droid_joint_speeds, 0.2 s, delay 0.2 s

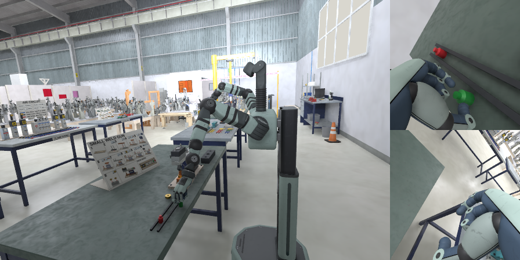R joints 158 53 44 87 75 -13 -52, 510 -408 314, 0 0 -100, 98 -20 0, 26, tips 13 13 91, 13 66 91, 5 37 62, -8 34 55. L joints 124 15 -42 105 -2 6 46, 401 568 20, 1 0 -100, -27 -96 0, 18, tips 14 -18 91, 14 -61 92, 5 -36 62, -9 -34 55. Torso joints 720. Base. Camera 50 1348 518, 31 -93 -19, -95 -31 -6

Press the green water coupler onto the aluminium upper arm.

[0.00, 0.00, 0.00, 0.00, 0.00, 0.00, 0.00, 0.68, 0.000, 0.000, 0.000, 0.000, 0.000, 0.000, 0.000, 0.000, 0.000, 0.000, 0.000, 0.000, -0.02, 0.02, 0.01, -0.02, 0.00, 0.01, 0.00, 0.87, 0.005, -0.015, 0.000, 0.005, 0.015, 0.000, 0.000, 0.000, 0.000, 0.000, 0.000, 0.000, 0.000, 0.000, 0.000, 0.00]
